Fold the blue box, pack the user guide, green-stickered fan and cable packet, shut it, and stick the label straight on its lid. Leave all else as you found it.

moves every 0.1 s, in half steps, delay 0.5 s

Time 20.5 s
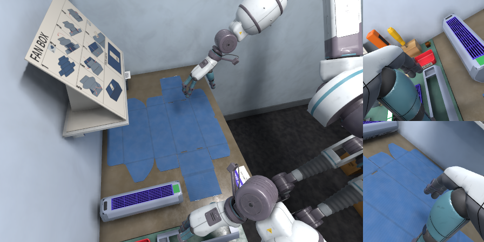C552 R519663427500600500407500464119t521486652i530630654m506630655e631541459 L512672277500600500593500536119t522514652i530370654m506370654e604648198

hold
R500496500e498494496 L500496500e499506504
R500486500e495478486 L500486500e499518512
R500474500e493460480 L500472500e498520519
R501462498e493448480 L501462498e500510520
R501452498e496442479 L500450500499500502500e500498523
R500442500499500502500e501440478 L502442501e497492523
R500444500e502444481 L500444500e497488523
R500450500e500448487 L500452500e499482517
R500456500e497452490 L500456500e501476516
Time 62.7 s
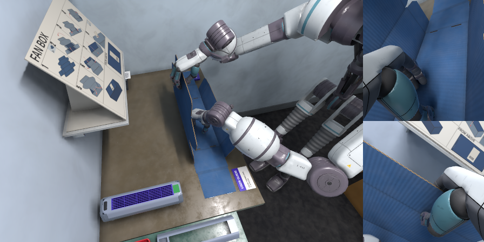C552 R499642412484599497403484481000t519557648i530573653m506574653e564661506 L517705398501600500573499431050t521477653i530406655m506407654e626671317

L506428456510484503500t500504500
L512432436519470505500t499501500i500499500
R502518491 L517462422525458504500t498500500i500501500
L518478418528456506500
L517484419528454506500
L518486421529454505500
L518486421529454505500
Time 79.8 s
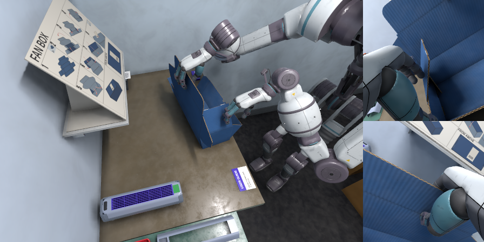C552 R503642413483598496404483479000t519557648i532571653m506575655e567662508 L559670387476596490590526535084t521494653i529387654m506390655e658696337

R528518509 L453506486
R527518508 L451508485500500503500
R516518505 L451506485499500504500i501501500e479492489
R509516502 L455508490e476492489
R506514499 L463508509501502496500
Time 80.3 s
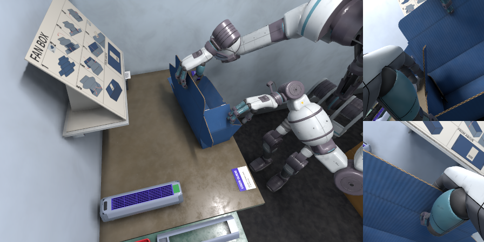C552 R505642413483599496404483480000t519557648i532571653m506575655e567662509 L562675387447582479577557530087t521495653i530387654m506389655e675698325

L472508529503504490500i501501500m500502500
L477510540505510484500i501504500m500504500
L478510541505516481500t501492501m500502500
L478512539506520479500e462490506
R498514499 L479512537506520479500t501492500i500503500m500501499e460488502
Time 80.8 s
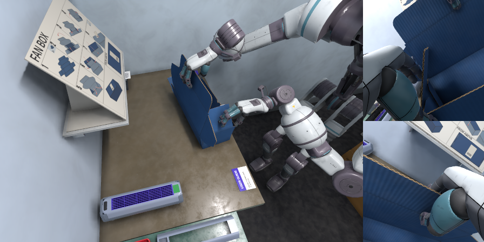C552 R509643415483598496404483480000t519556648i532571653m506576655e570662512 L551676384444580478574560530087t521496653i530389655m506388655e670696323

L483514532507520478500t501494500i500503500m500501500e462488504
L485516529507518475500t501494500i500503500m500502500e464490508
L486520522506514472500t500495500i500504500m500503500e466490512
L489524514506508472500t500495500i500504500m500504500e468492516
L495528506506508472500t500495500i500504500m500504500
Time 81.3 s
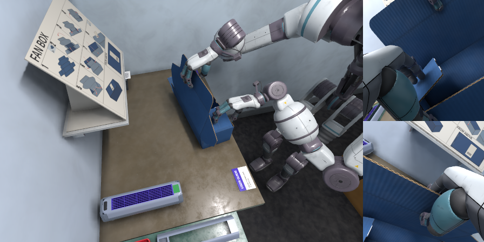C552 R510643416483599496404483480000t519556649i532571653m506575655e570663512 L545679393453587485584549524082t521494653i530391655m506391655e661695329

L497530500505508474500t500494500i500504500m500504500
L499530494504510475500t500494500i500505500m500505500
L500530493501510478500t500493500i500505500m500505500
L499522494501506486500t500492499i500506500m500506500
Lt500491499i500506500m500506500
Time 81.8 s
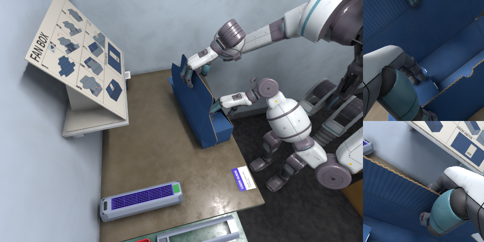C552 R510643416483599496404483480000t519556649i532571653m506575654e570662512 L543682399470595494594531515074t521488653i529395654m506393654e652692331

Lt500490499i500506500m500507500
Lt501490499i500507499m500507499
Lt501489498i500507499m500507499
Lt501487498i500507499m500507499
L499504494500508500500t501489499i500504500m500505500
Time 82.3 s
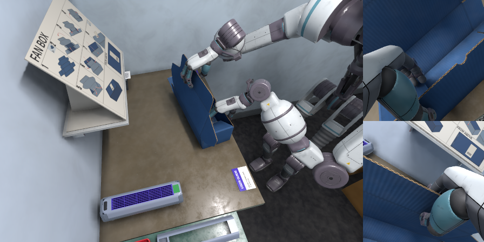C552 R510643416483599496404483480000t519556649i532571653m506575654e570663512 L544689399490599498599510509061t522481653i529402654m506398654e649691331

R500514497 L507508485500524497500t500496500i500498501m500501501
R501514498 L511510476499536494500t500502500i500493501m500498501
L512512471500540493500t498506501i501492501m500497501
L514512473500540493500t498506500e511476430
R501514498 L517512475500540493500t498508500i500494500m499494500
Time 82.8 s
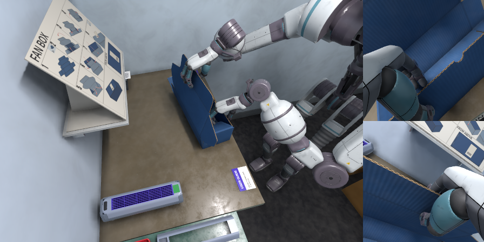C552 R510643416483599496404483480000t519556649i532571653m506575654e570663512 L544690399491600499599509508043t521474653i529413654m506407653e649691331

L518512476499540494500t498509500i500494500m499494500
L518512476501542496500t498508500m499495500
L518512476501542498500i500498500m500497500
L518510476501540498500t500499500
L514512475501540498500t501494500i500502500m500502500
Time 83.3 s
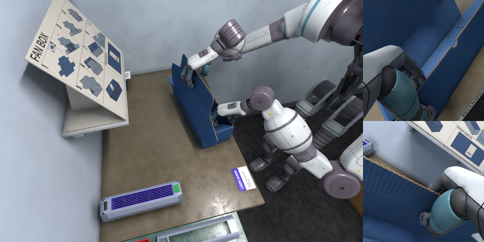C552 R511643416483599496404483480000t519556649i532571653m506575654e570663512 L547692395495600500599505484048t522476653i530408655m506407654e651688318

L505512471500540497500t501490499i500504499m500504499
L495514471501536496500m500505499
L490510474501526496500t501495500i500503500
L486508479500516497500
L482506484m500503500
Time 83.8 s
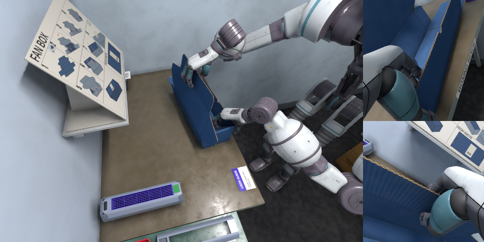C552 R511643416483599496404483480000t519556649i532571653m506575654e571663512 L553694389497600500585502447066t520486653i530402655m506397655e654681304

L481506485500502500500
L481506485
L483506487
L483506487500498500500
L482506484502500501500
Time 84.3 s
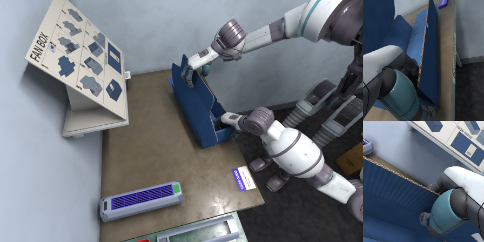C552 R511643416483599496404483480000t519556649i532571653m506575654e571663512 L552696384499600501568501427054t522477653i530406654m506398654e653675295

L484506485502504501500
L487504485502508501500
Rt506523489m501487495 L488504486502508501500
L491506485502510501500
L491506488503512502500
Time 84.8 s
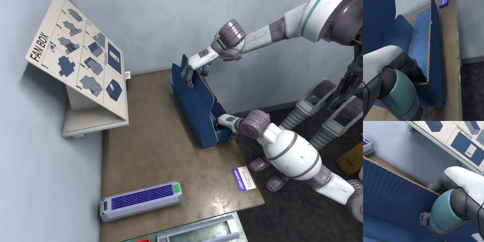C552 R511643416483599496404483480000t519556649i532571653m506575654e571663512 L548697381499600501566502425054t522476653i530406655m507398654e651674295

L490506487503512502500
L491506485504512501500t500499500m499504500
L491506485503512500500t500498499i499504499
L491506485502514501500t500497499m499504499
L490506487502514501500t500496499i499506499m500505499
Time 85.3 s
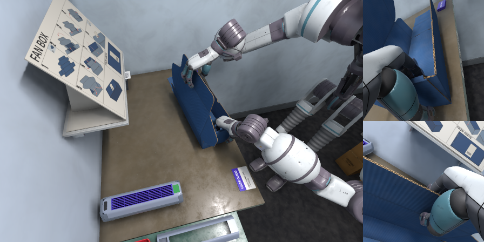C552 R511643416483599496404483480000t519556649i532571653m506575654e571663512 L546697379497600504560505420055t522476653i530404655m507398654e650672294

L491506485503512502500t500497500
L491506485503512502500t500496500i500507500
L491506485503512502500i500508500m500504500
L491504488502510501500t500496499i500509499m500505499
Lt500493498i499514498m500508499
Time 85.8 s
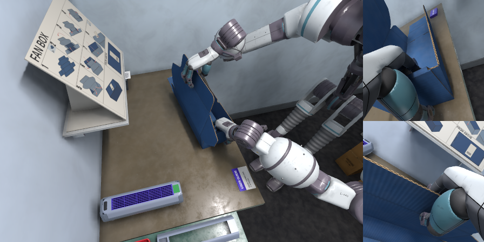C552 R511643416483599496404483480000t519556649i532571653m507575654e571663512 L544697378496600508550509414053t522474652i530403654m506398655e649671292

Lt500492499m500509499
Lt500493499i499515498
L499504492t500494499i499514498m500508499
L499504492t500494499i499515498m500509499
Lt501494499i499516498
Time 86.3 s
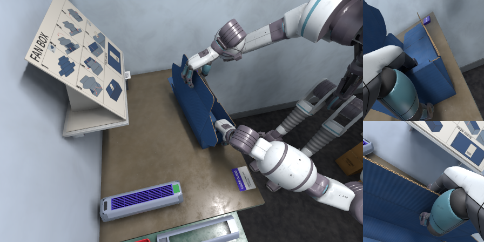C552 R511643416483599496404483480000t519556649i532571653m507575654e571663512 L543698376495599512539513409048t522470652i531402655m506400654e648670292

Lt501495499m500508499
Lt501495499i499515497
Lt501494498i500516496m500508498
hold
Lt501493498i500517497m500508498
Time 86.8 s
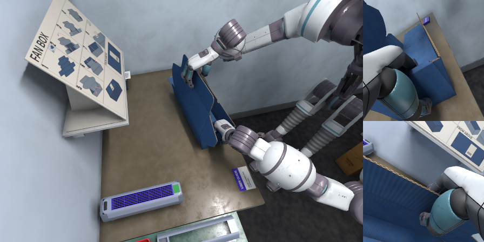C552 R511643416484599496404483480000t520556649i532571653m507575654e570663512 L542698376495599512539513409032t522459650i530407654m506406654e648669292

Lt501492498m500508498
Lt501491497i499517496
Li499518496m500509498
Lt501490497
Lt501489496i499519495
Lt501488496m500509497
Li499520495m500510497
Lt501487495
Lt502486495i500521495
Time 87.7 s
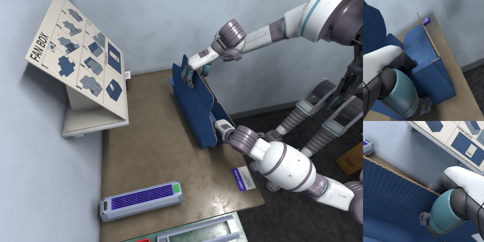C552 R511643416484599496404483480000t520556649i532571653m507575654e571663512 L542698376495599512539513409028t523457650i530410655m506408654e648669292

Lm501510497
Lt501488496i500518496m501508498
R494514498 L499502492498500499500t500495499i499507499m500503500
R492514494 Lt500501500i499500500m499500500
R489516491 L500500493i499500500m499500500
R489518489 Lt500501500i500501500m500500499
R489518489t506522490m500486494 L498500493i500502500
R490520487 Lt499509503m501501499
Lt499506503m500501500
R497520490 Li500503499m500501500
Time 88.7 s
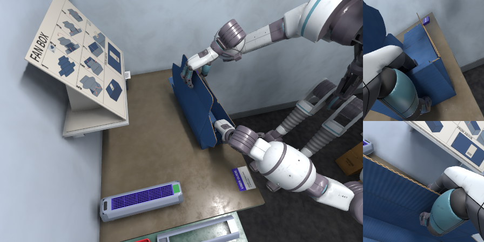C552 R510643415483599496404483480000t519556649i532571653m507575654e570663511 L542698376495599511539512409031t522458650i530407655m505406655e647669292

Lt500500501m500501500
Lt500498500i500502499
Lt500498500i500501500m500501500
Lt500498500i500501500
Lt500498500i500501500m500501500
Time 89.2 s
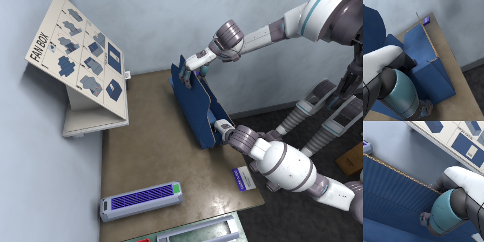C552 R508643414483599496404483480000t519556649i531571653m506575654e569663510 L542697376495599511539512409040t521464653i530405655m506403655e647669292

Lt500498500i500501500
Lt500498500
Lm500501500
Lt500498500
hold
Lt500498500
hold
Lt500498500
hold
hold
Lt499498500
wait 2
Lt501492497i500508499m500505499
Lt503479492i500518497m500510498
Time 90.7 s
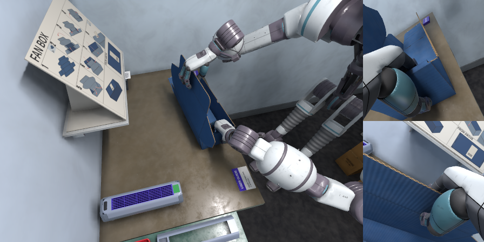C552 R508643414483599496404483480000t519556649i531571653m506575654e569663510 L542697375495599511539512409034t522457653i530403655m506402655e648669291

Lt504467485i500526494m501514496
L498502499t504470486
Lt504470486m501511497
hold
hold
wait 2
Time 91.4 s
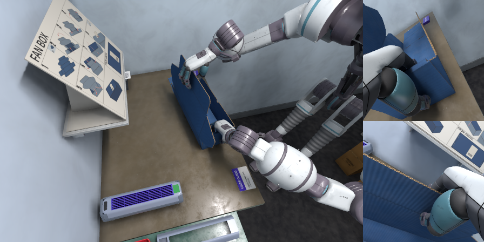C552 R508643414483599497404483480000t518556649i531571653m506575654e569663510 L542697375495599511539512409024t522452652i530409654m506407654e648669291

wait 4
R502516494 L499502502t502483494i499512498m500506499
R505512496 L499504502t500498500i500501500m500501500
R507508500 L499506502t500501500i500499500m500499500
R507506500 L498506499
R506502502 Lt500499499i500500499m500500499
R508500503 L498506499t500499500i499503500m500502500
R506498502 L498506499t501486495i499513498m500507499
Lt503473489i499521496m500511498
Lt504468486i500522495m500512497
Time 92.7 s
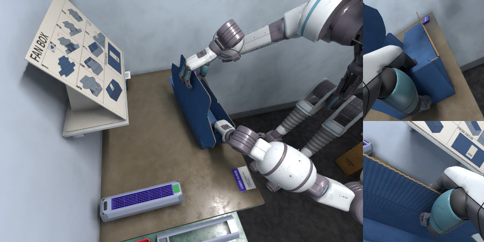C552 R509643414484599496403483480000t519556649i531571653m506575654e569663510 L543698375495599511539512409028t522455653i530407654m506405654e648669291

hold
Li500520495
Lm500509498
hold
Li499519495
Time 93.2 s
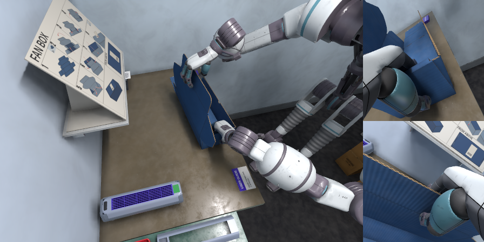C552 R510642415484599497403484480000t519555649i532571653m506574654e569662511 L542698375495599511539512409024t522453652i530410654m506408654e648669291

hold
hold
hold
hold
hold
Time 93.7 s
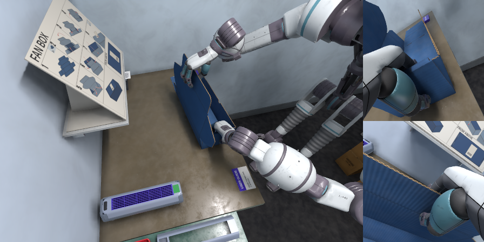C552 R510642415484599497403484480000t519555649i532571653m506574654e569662511 L542699375495599511539512409021t522452651i531412654m506409654e648669291

L499504502
L499510502
L499516502
L499520502
L499524502
L499528502
L499530502
hold
L498530503
hold
L499532504
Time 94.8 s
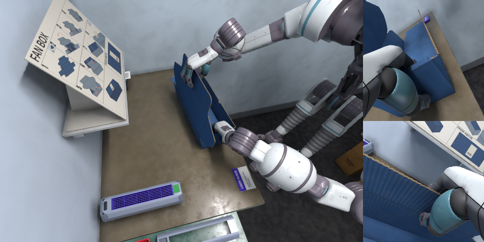C552 R511642415484599497403484480000t519555649i532571653m506574654e569662511 L542699375495599511539513409020t522451651i530412654m506409653e648669292

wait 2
L496512502498500499500t502486495i500510498m500505499
L496520505t501500500i500501500m500501500
Rt505523489m500487495 L495520509497500498500t501500500i500501500m500501500
R498502499 L497514508t500498499i500501500
L496500505t500496499m500501500
L499496504
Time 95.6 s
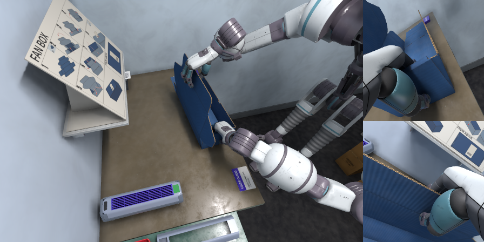C552 R511642415484599497403484480000t519555649i532571653m506574654e569662511 L542699375494599512539513409020t522451651i530412654m506409653e649670292

L496494505499500504500t500493498
L496494505497502510500t500491497m500502499
L496500502492504517500t500489497
L496504502490506523500t500488496i499503499
L496506502490508525500t500487496
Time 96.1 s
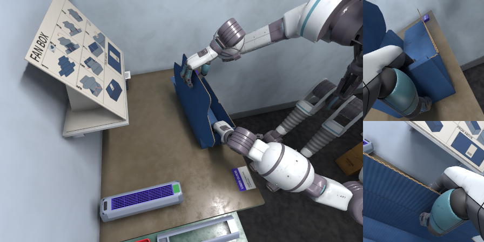C552 R510643415484599497403484480000t519555649i532571653m506574655e569662511 L542700376495599511538512408028t522457652i530410654m506408654e648670292

L493508502490508525500t499487496m500502500
L493508502t498501500i500498501m500499501
Lt498504501m500502501
L496504502499500502500t498505501i500498501m500503501
L497504500m500499500
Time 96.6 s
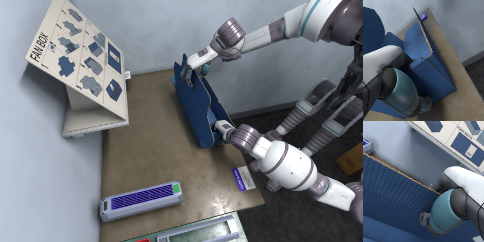C552 R510642415484599497403484480000t519555649i532571653m506574655e569662511 L541700376483598506534511407026t523457652i530411654m506409653e649670292

Lt500496499i500503500
Lt501490497i500505499m500499499
L500500500t501490497i500506499m500502499
Lt501490497i500506499m500503500
Lt501489497i500505499m500503500
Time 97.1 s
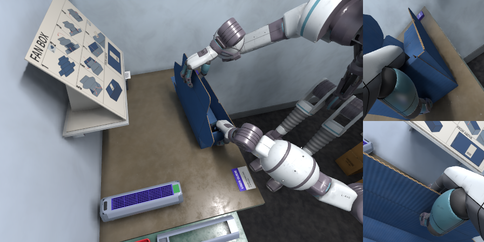C552 R510642416484599497403484480000t519555649i532571653m506574654e569662511 L540701376475597503530510405031t522460653i530408654m506410654e651671291

L500504503
L500510503t501491498i500503500
L500514503t501494498i500501500
L499518504t501496499i500499500m500499500
L499522504t501498499i500498500
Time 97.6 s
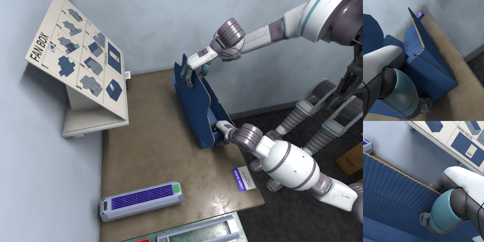C552 R510642415484599497403484480000t519555649i532571653m506574655e569662511 L540701375475597502531510405027t522459652i530412654m506411654e652671291

L499522504t501499500m500498500
Rt504523489 L500522503t501497499
L500526500t502492498i500503500m500501500
L500532500t501488497i500506499m500503500
L500536500t501486497i500508499
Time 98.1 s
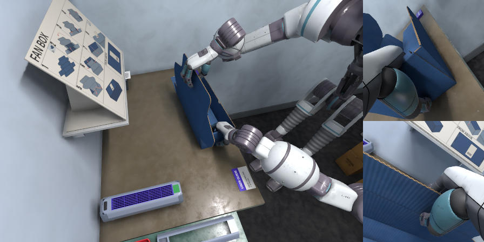C552 R510642415484599497403484480000t519555649i532571653m506574655e569662511 L540703375474597502530510405025t521458652i530412654m506412654e652671291

L500540500t502487497i500505499
L500544500t502490498i500502500
L499544502t502494498i500499500m500498500
Lt502496499i500498500
L497546500t502497499i500497500m500497500
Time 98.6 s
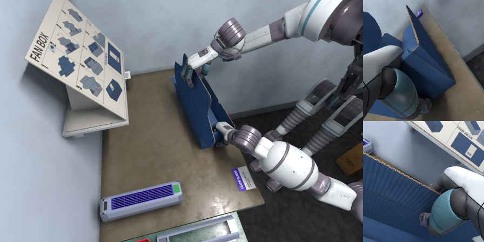C552 R511642415484599497403484480000t519555649i532571653m506574655e569662511 L540704376475597502531510405027t521460652i530413654m506411654e652672292

Lt502498500m500498501
Lt502495499
Lt502491498i500503500m500501500
Lt502487497i500505499m500503499
hold
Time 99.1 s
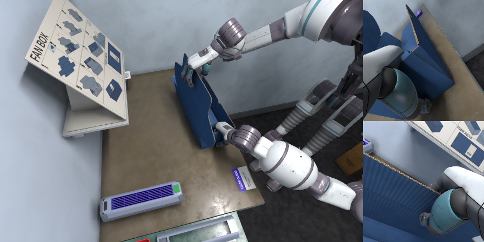C552 R511642415484599497403484480000t519555649i532571653m506574655e569662511 L540704376477597502531509405028t520460652i530413654m506411654e651672292

Lt502489498m500501500
Lt502491498i500501500
Lt502493498i500500501m500499500
L500544497t503485495i500505499m500502499
L499544494t504473490i500513497m500506498
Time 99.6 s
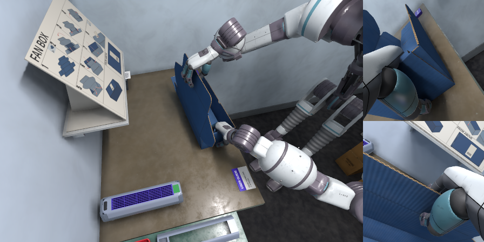C552 R511642415484599497403484480000t519555649i532571653m506574655e569662511 L540705376477597502531509405029t520461653i530413654m506411654e651672292

L499546494t505465486i500519495m500509498
L499546494t505465486m500507498
L499546494t505465486i500515496m500506499
L499546494t505465486i499513496
L499546494t505467487i499512496
L500546493t505471489i499509497m500501500
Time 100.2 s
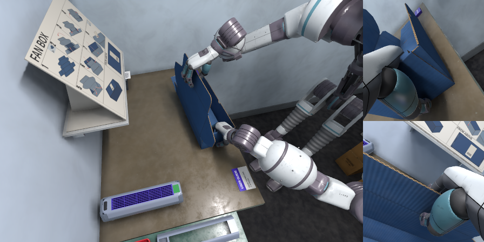C552 R511642415484599497403484479000t519555649i532571653m506574655e569662511 L540705376478597501532508406022t520459652i530418653m506416652e651672292

Lt504476491i500506498m500499500
Lt504481494i500503499m500498501
Lt503485495i500501499m500497501
Lt503487496i500501500m500497501
Lt503487496i500501500
Lt503485495i500503499
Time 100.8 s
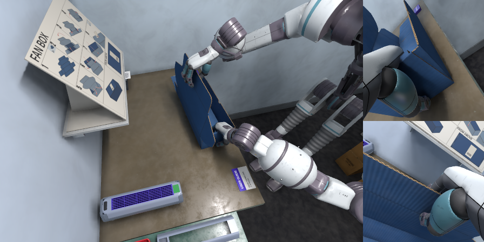C552 R511642415484599497403484479000t519555649i532571653m506574654e569662511 L540705375479598498533506406014t520456652i529422653m506420652e650671292

Lt503483495i500505499m500501500
Lt503482494
Lt504480493i500507498m500502499
Lt504476491i500509497m500503499
Rt503523489m501487494 L500548493t505468486i500515495m500506498
Lt506467485
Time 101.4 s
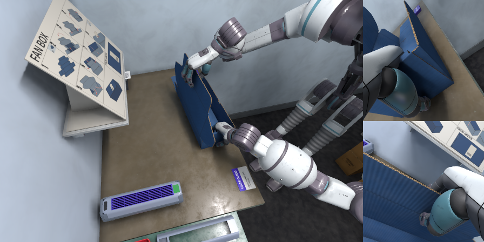C552 R511642415484599497403484479000t519555649i532571653m506574654e569662511 L540705375478598499533506406019t520457653i529418653m506416653e650671292

L502546491t506465485i500516495m500506498
Lt506465485
L502548491
L502548491m500504499
L502546491
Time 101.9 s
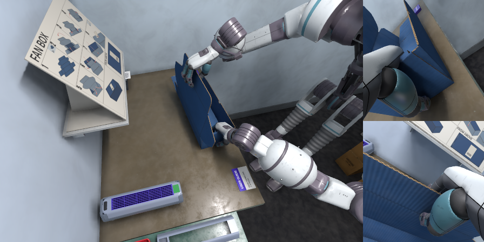C552 R511642415484599497403484479000t519555649i532571653m506574654e569662511 L540705375479598498533506406013t520455652i530422652m506420652e650671292

L502548491
L503548490
hold
L501548488
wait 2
R495504496500500500500
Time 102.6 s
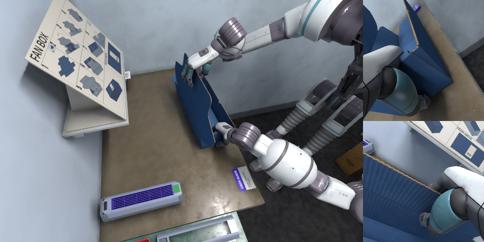C552 R511642415484599496403484479000t519555649i532571653m506574654e569662511 L540705375479598497534504406010t520453652i530424652m506422652e650671292

hold
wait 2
Rt502521490i498484493m500489495
R492508501500500497500t501509496i499493497m500495498
R492508501501500496500t500499500i501500500m501500500
Ri500501500m500501500
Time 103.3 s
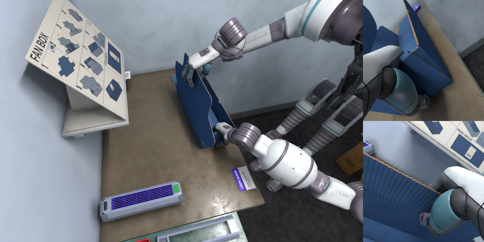C552 R511642415483599496404483479000t519555649i532571653m506574654e569662510 L540705374479598497534504406009t520453652i530424652m506422652e650671292

hold
Rt500500499i500501500m500501500
R494506498t500499500i500501500m500501500
Rt500492501i500506500m500505499
Rt501484503i499511500m500508499
Rt501484503i499512500m500508499
